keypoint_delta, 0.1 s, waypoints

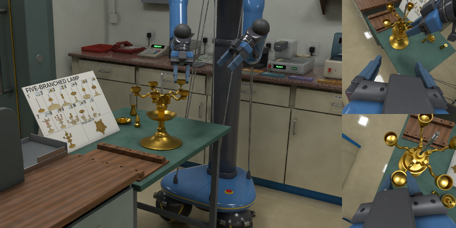R 52 410 1903, -2 85 -53, -100 -3 -1, 40. L 241 348 1927, -67 71 -24, -33 1 94, 94. Base. Camera 673, 1 28 96, 100 -2 0

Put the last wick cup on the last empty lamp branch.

R499505499492500502511501502 L499500500 B500500500
